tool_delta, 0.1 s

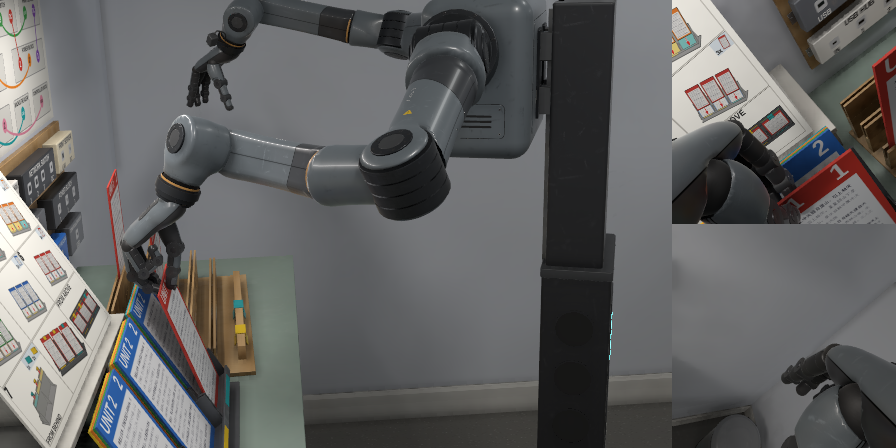R -295 332 2141, 0 100 0, -75 0 66, 96, tips 17 -13 122, 29 106 123, 6 107 125, -18 107 121. L -273 471 1329, 19 98 3, 98 -19 8, 1, tips 16 -37 123, 24 -55 125, 6 -55 124, -14 -43 56. Base. Camera 689, -1 28 96, 100 4 0

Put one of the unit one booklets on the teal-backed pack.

R500500500 L500493493500500500505t501503500i501495500m500496500r500500501 B500500500
